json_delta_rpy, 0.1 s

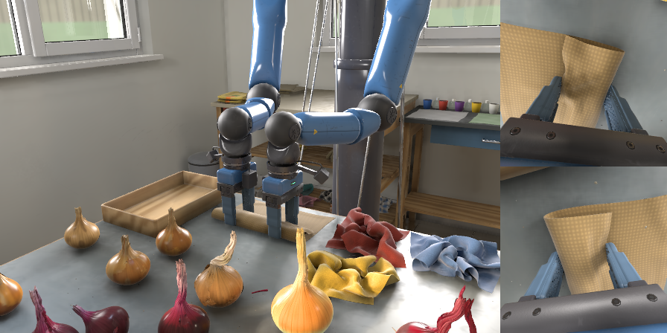R 516 -23 17, 0 1 -100, -100 -2 0, 62. L 514 101 18, 0 -1 -100, 100 2 0, 61. Base. Camera 1262 589 452, -75 -58 -31, -60 80 -3

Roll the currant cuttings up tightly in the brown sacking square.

{"right": {"position": {"x": 0.3, "y": 0.0, "z": 0.8}, "grip": 0.62}, "left": {"grip": 0.62}}
